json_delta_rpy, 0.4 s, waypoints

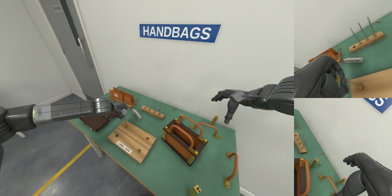R 422 -306 1104, 17 0 -98, 98 0 17, 96, tips 15 -12 123, 21 106 124, 4 106 125, -13 107 122, -28 104 102. L 525 175 927, 10 -3 -99, -96 26 -10, 0, tips 18 -36 106, 19 -53 108, 6 -45 62, -11 -43 56, -22 -41 51. Base. Camera 95 3 1409, 79 4 -61, 4 -100 0

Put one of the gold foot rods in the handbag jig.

{"left": {"position": {"x": 0.2, "y": -0.2, "z": -3.5}, "thumb": {"thumb_x": 0.4, "thumb_y": -4.4, "thumb_z": -2.2}, "index": {"index_x": 1.4, "index_y": 4.5, "index_z": -2.2}, "ring": {"ring_x": 0.3, "ring_y": 0.1, "ring_z": 0.0}, "little": {"little_x": 0.3, "little_y": 0.0, "little_z": -0.1}}}
